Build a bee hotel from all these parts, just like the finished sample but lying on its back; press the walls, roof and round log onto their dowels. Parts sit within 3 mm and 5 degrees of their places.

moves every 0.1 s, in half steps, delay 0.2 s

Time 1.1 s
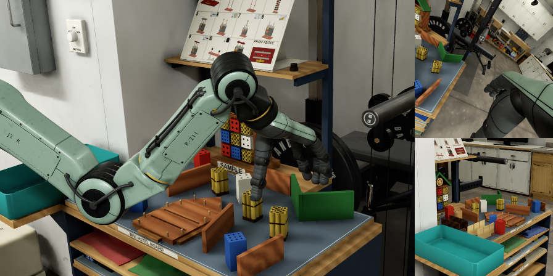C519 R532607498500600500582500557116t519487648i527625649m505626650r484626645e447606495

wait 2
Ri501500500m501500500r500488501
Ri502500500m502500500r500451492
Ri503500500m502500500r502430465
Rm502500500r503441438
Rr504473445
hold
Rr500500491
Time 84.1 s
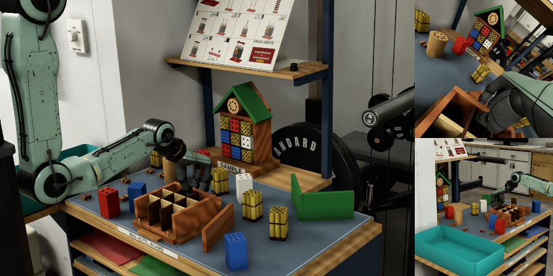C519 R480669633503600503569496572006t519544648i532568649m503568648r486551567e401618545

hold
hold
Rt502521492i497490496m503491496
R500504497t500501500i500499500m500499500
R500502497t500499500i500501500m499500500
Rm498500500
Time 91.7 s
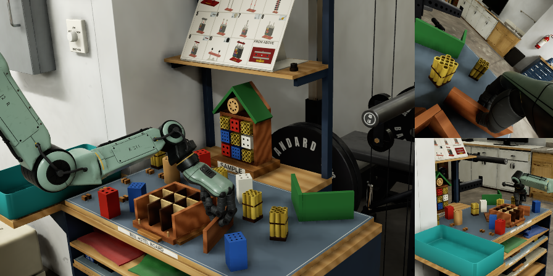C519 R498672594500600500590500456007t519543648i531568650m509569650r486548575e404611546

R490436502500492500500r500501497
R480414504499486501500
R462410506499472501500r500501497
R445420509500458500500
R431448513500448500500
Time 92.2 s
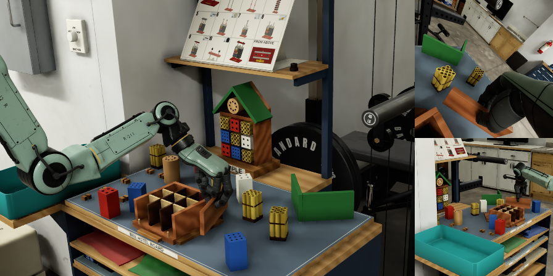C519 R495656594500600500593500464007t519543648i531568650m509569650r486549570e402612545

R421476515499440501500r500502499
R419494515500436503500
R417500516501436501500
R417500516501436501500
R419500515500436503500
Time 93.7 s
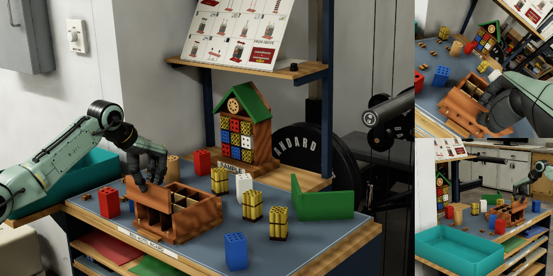C519 R451648603500600500569500572007t519543648i531568650m509569650r486552568e375618521

R500510500507504493500
R501522499
R500534500t503518494
R503542503
R506544505501500499500
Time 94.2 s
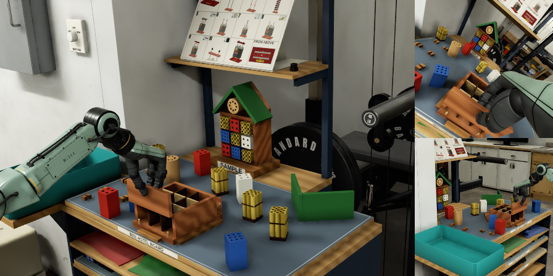C519 R451652602504600503571495571007t519543648i531568650m509569650r486552568e372618518

R504540504
R503532503
R501524501
R501520501
R500520500
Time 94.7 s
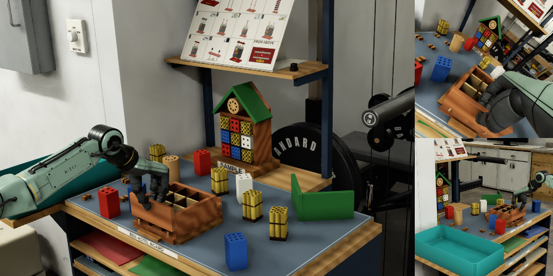C519 R452663603504600504570495571007t520543649i531568650m509569650r486552568e371618517

R499518499
R500512500
hold
hold
Rt502515495i499493497m499493497
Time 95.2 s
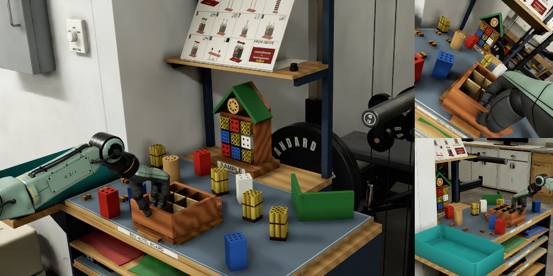C519 R452667603504600504570494571007t520543649i531568650m509569650r486552568e370618517

R500498500t501506499i500497499m499497499
R500496500t500499500i500501500m500501500
hold
R500496500i499501500
R500494500t500500499i500501500m500501500
R500484500t500498500i500503500m500503500
R500474500499500501500t500494500i500506500m500506500r500499503
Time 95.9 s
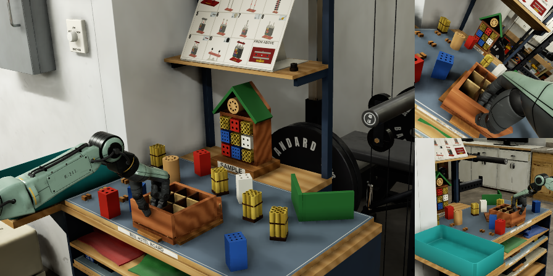C519 R452666603504600504571494571011t520540649i531570650m509570650r486552568e371618517

R499472501496498504500t500495500r500498506
R500474503493496507500t500498500m500503500r500499506
R501484501r500499506
R500494500m499500500r500499505
R499498499499500501500r500498505
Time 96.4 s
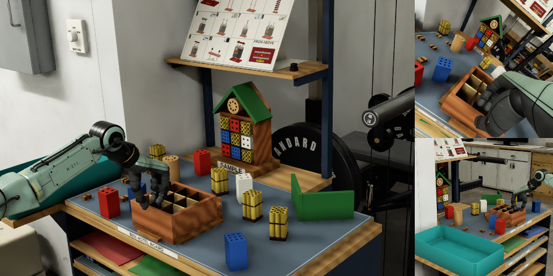C519 R452660604501600501570498572022t519536649i531576650m509576650r486550573e373618519

hold
hold
R501502501t500502500i500497500m500498500
Rt500505500i500494500m500495500
R500502500i500494500m500495500
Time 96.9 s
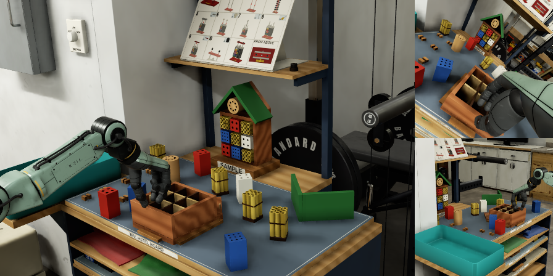C519 R452659603500600500569500572021t520536649i531576650m508576650r486548579e374618519

R500502500t500505500i500493500m500494500
R500504500t500504500i500493500m500495500
R500504500t500504500i500493500m500494500
R500510500t500504500i500494499m500494500
R500516500t500505500m500495500
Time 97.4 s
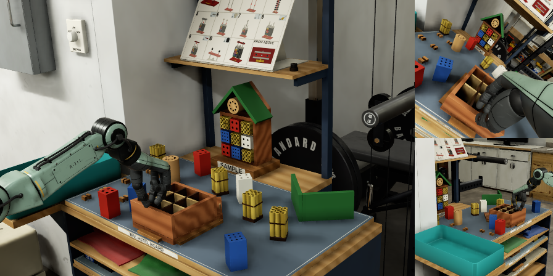C519 R452660603500600500569500572007t520543649i531567651m508569650r486548579e374618520

R499524499t500505500
R499532499t500501500
R496532496t501511496i499495498m500496499r500500499
R494526495t503526489i497487495m499490495r500500497
R494506495t505538480i495481491m498483491r500500496
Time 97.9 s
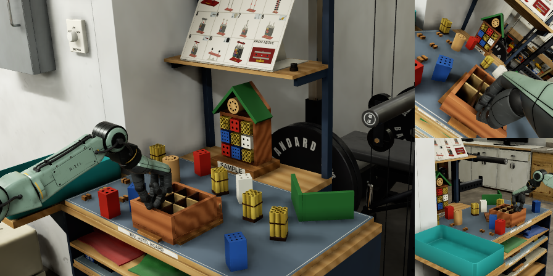C519 R452662604501600501569498572000t520547649i531562650m508560648r486548579e373618519

R496488496t505538480i494482491
R499484499r500500497
Rt505534482i495482491r500500497
Ri493484492r500500497
Rt504534482i492485493r500501497
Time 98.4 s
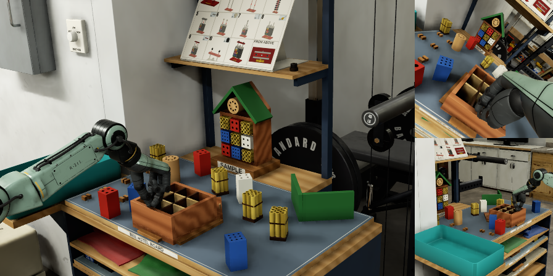C519 R452661604500600500569500572000t521553647i533559649m508558647r486548575e373618519

Rt504532483i492487494m498486492r500501497
Rt503531484i492488494m498487493r500501497
Rt503530485m498488493r500501498
Rt504529485i495485492m499488493r500501497
Rt503521489i498488494m498492495r500501497
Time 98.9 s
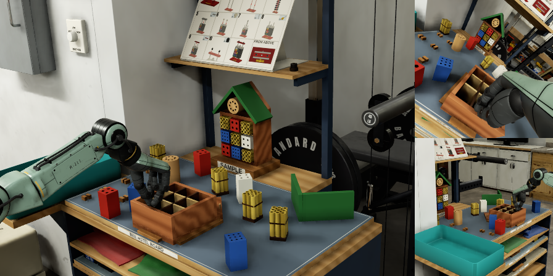C519 R452660604500600500569500572000t520554647i532560650m507557647r486549570e373618519

Rt501512494i498493497m497497498r500501497
Rt500507496i496498499m499499500r500501497
R503500497t500501498i499498499m501502501
R510498493500502500500t500489501i501508502m501514504r500499503
R519498485500506500500t499470503i502523503m500530505r500496508
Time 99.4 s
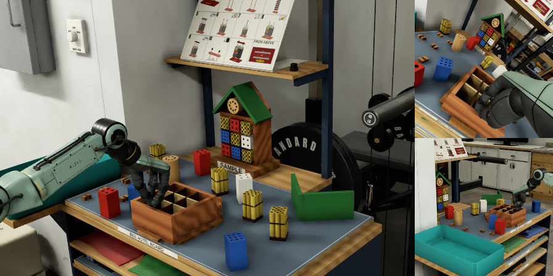C519 R452660604500600500569500572000t520555646i532561650m505557647r486551566e373618519

R533496473500510500500t499462503i501533502m500540504r500498510
R545496463500512500500t499470501i500523500m501526500r500499507
R552496458500514500500i498515498m501513498r500500507
R552498455499514499500t500495500m501503499r500500505
R552498455499514499500t500499500
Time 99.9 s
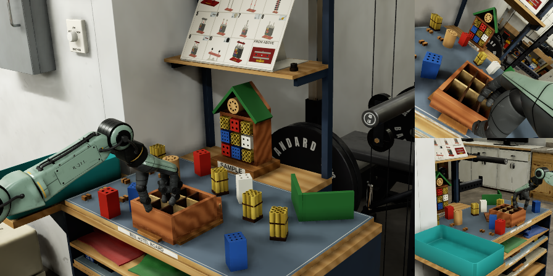C519 R459659598500600500574500567055t519519648i534591652m506595652r486549575e374618520

R555498455499516499500i499501500m501500500
R555498455499516499500t500501500m501499499
R555498455500514500500
R555498455500514500500t500501500i499499499
R553498457499516499500t500501501
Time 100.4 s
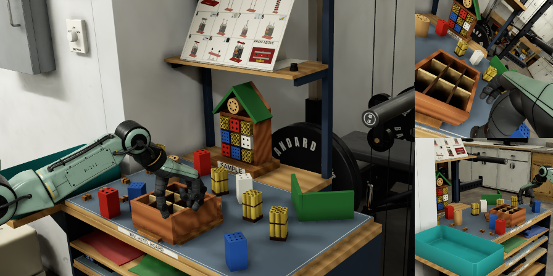C519 R474659585500600500583500556064t519515648i531597651m508597650r486549579e378618523

R553498457499516499500
R555498455499514499500
R555498455499514499500
R553498457499516499500
R553498457499516499500
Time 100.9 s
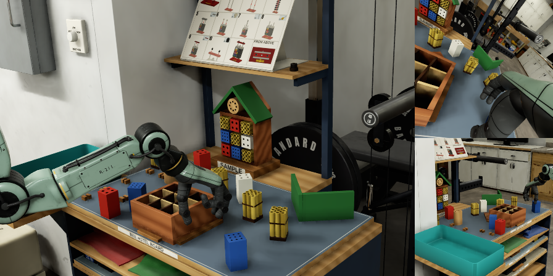C519 R489658573500600500590500544062t519516649i531596650m508597650r486549579e386618525

R553498457499514499500
R548506460500514500500
R540510466500512500500
R526510478499508499500
R514506488
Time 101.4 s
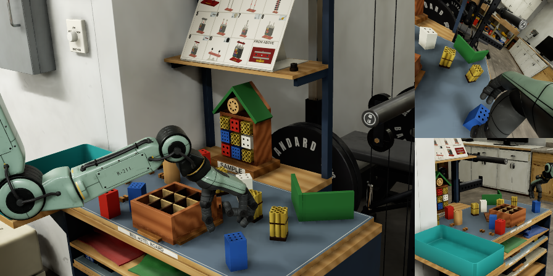C519 R504659561499600501595500530062t519516649i531596650m508597650r486549579e395616526

R506502497
R501500499
R500500500
hold
R500504500t500502500i500498500m500498500
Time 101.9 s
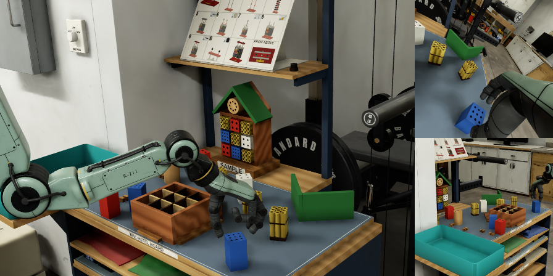C519 R508660557500600500596500527062t519516649i531596650m508597650r486549579e398616526

R500520500500502500500t500505500i500495500m500495500
R500532503
R500528503t500504500i500495500m500495500
R500518500t500504499i500495500m500495500
Rt500504499i500495500m500495500
Rt500504500i500496500m500495500
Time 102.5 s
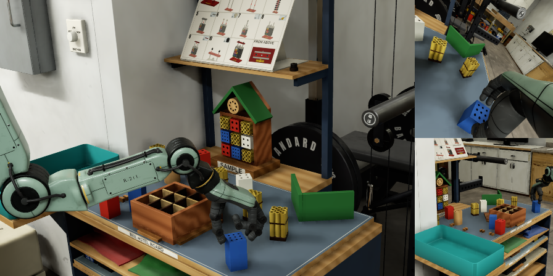C519 R509666557500600500597500526052t519521649i531591650m508591650r486549579e397616526

Rt500503500i500496500m500495500
Rt500503500i500496500m500495500
Rt500499500i500496500m500501500
Rt500504500i500499500m500499500
Rt501510498i500497499m500496498r500500498
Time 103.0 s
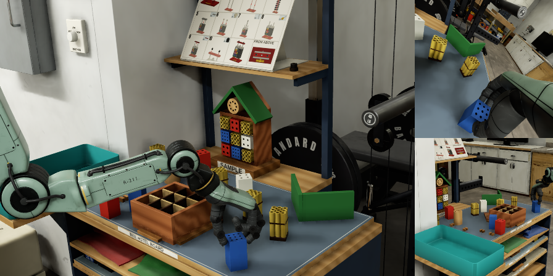C519 R509666557500600500597500526042t519524649i531585650m508585650r486549579e397616526

Rt501517497i499495499m500493498r500500496
Ri499494499m500493498
Rt501515497i499492498m500492498r500500497
R499496501r500500497
R496482504500498500500r500500497
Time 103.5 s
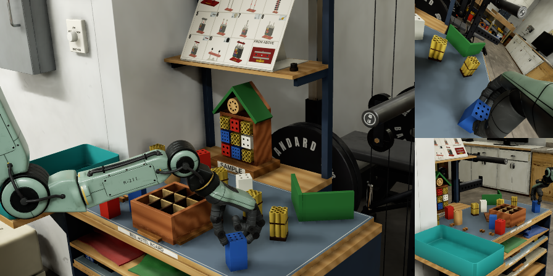C519 R508667557500600500597500526040t519526648i530584650m508585650r486549575e397616526

R486466512499496499500r500501497
R465452533500490497500r500501497
R443448553498484496500
R429450568497480494500r500501497
R423456575498478496500
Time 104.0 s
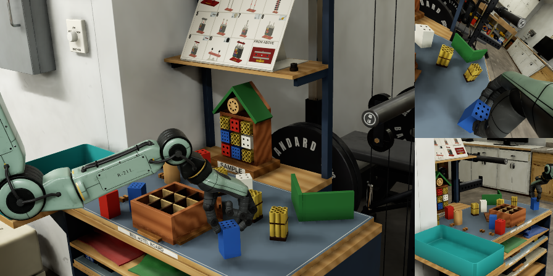C519 R503658563502600500595498531039t519526648i530584650m508584650r486550571e394616526

R421458577498476496500
R421458577498476496500r500501498
R420460576498476496500
R418464577498476496500
R418472580501476496500
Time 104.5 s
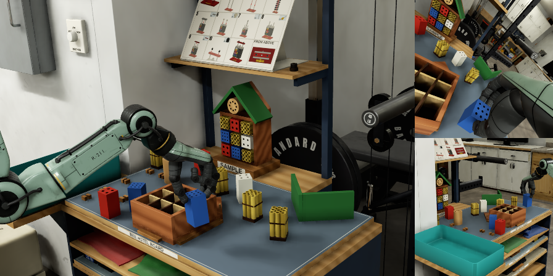C519 R482646583508600498586494551039t519526648i530584650m508584650r486551568e383618525

R420480578501476496500
R422488573500478497500
R435492562500480497500
R455502543501486499500
R474506525503492500500
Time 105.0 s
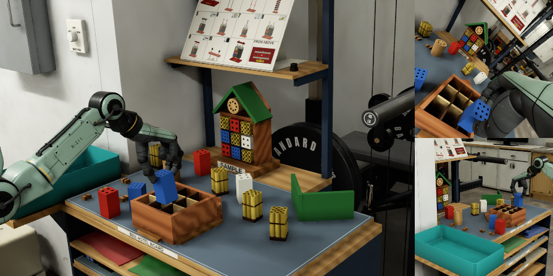C519 R460640604514599499573491568039t519526648i531584650m508584650r486551567e378618524

R489506512
hold
R500500500
hold
R500506500
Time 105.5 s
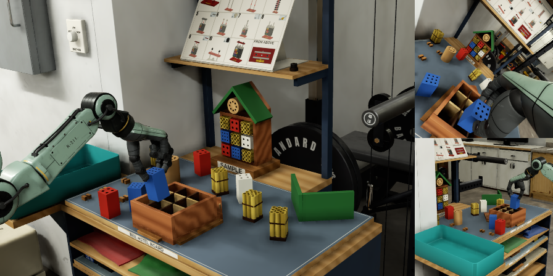C519 R455641609515599501569489572039t519526648i531584650m508584650r486551567e377618523

R500524500499500499500
R499534499
R493520499500500497500
R492508500
R497506500502500504500
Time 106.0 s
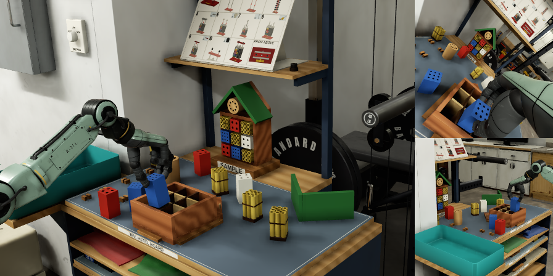C519 R455646609515599500569490572039t519526648i531584650m508584650r486551567e376618522

R508514500500500511500
R521522501498500520500
R526530502498500523500
R516544501501500514500
R504552498
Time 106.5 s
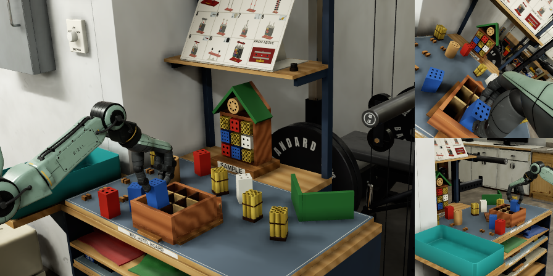C519 R456650609505600499569497572039t519526648i531584650m508584650r486551567e378618524

R499548499
R499534499
R500516500
R500504500
hold
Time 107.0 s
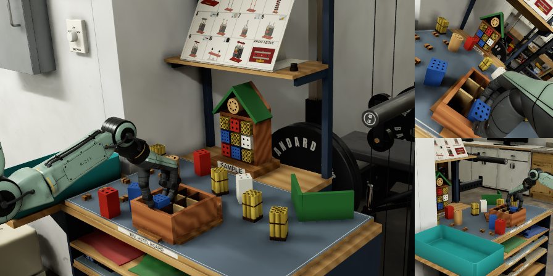C519 R457662609501600500569499572040t519526648i531584650m508584650r486551567e379618525

hold
R500500500t501510498i500496499m500495498
R500498500t500502500i500499500m500499500
Rt500499500i500501500m500501500
R500496500
Rt500499500i500501500m500501500
R499494501i500501500m500501500
R496482504t500497500i500504500m500504500
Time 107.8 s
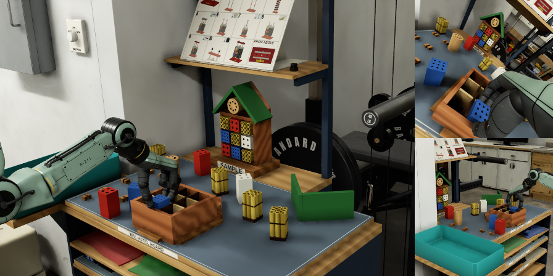C519 R457661609501600500569499572043t519524649i531585650m508586650r486551567e378618524

R486472512t500493500i500508500m500508500r500498505
R459476530t500493500i500509500m500509500r500499506
R431484548r500500508
R413496559499500501500r500499507
R408504565
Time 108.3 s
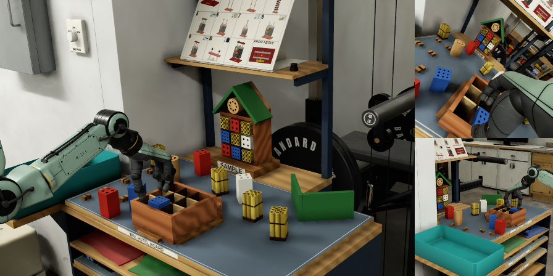C519 R451656614502600500570499572058t519517649i531594650m508594650r486550572e378618525

R409506566r500498504
R409508566503498503500
R415510560
R424514553
R449514538
